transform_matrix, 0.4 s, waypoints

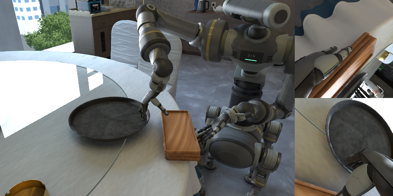R 630 -281 67, -6 38 -92, 20 -90 -39, 81, tips 13 -11 103, 18 88 105, 4 89 105, -10 90 102, -24 88 86. L 529 -106 37, 57 -72 39, -40 17 90, 41, tips 58 -73 73, 29 -122 79, 5 -132 81, -19 -125 78, -41 -104 69. Camera 1337 65 553, -78 -42 -46, -48 88 1
right matrix: 0.977 0.205 -0.060 0.630 0.212 -0.900 0.382 -0.281 0.024 -0.386 -0.922 0.067; gripper: 0.081; thumb: 0.013 -0.011 0.103; index: 0.018 0.088 0.105; middle: 0.004 0.089 0.105; ring: -0.010 0.090 0.102; little: -0.024 0.088 0.086
left matrix: 0.717 -0.396 0.574 0.529 0.671 0.169 -0.722 -0.106 0.188 0.903 0.387 0.037; gripper: 0.041; thumb: 0.058 -0.073 0.073; index: 0.029 -0.122 0.079; middle: 0.005 -0.132 0.081; ring: -0.019 -0.125 0.078; little: -0.041 -0.104 0.069

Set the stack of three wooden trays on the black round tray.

right matrix: 0.928 0.310 -0.206 0.617 0.372 -0.753 0.543 -0.242 0.014 -0.580 -0.814 0.068; thumb: 0.013 -0.010 0.103; index: 0.018 0.089 0.105; middle: 0.004 0.090 0.105
left matrix: 0.735 -0.390 0.555 0.535 0.652 0.179 -0.737 -0.111 0.188 0.903 0.386 0.036; gripper: 0.042; index: 0.029 -0.123 0.078; middle: 0.005 -0.132 0.082
